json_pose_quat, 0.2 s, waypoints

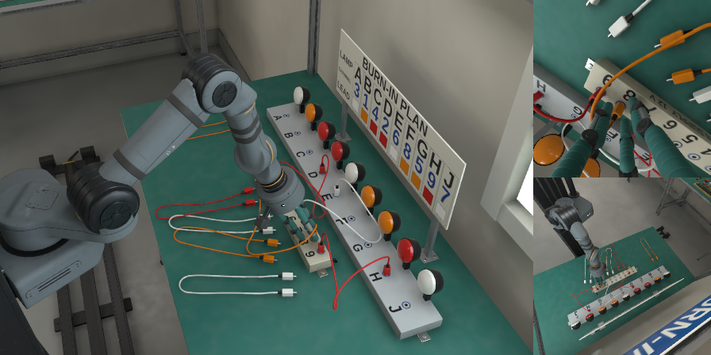R 588 -249 857, 33 -26 -91, -72 56 -42, 30. Base. Camera -146 -888 1945, 50 54 -68, 72 -69 -2
{"arm": {"position": [0.588, -0.249, 0.857], "rotation": [0.094, -0.429, 0.877, -0.194], "gripper": 0.030}, "base": [0.000, 0.000, 0.000]}

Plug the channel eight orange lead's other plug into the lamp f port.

{"arm": {"position": [0.566, -0.214, 0.937], "rotation": [0.135, -0.427, 0.883, -0.137]}, "base": [0.000, -0.001, -0.001]}
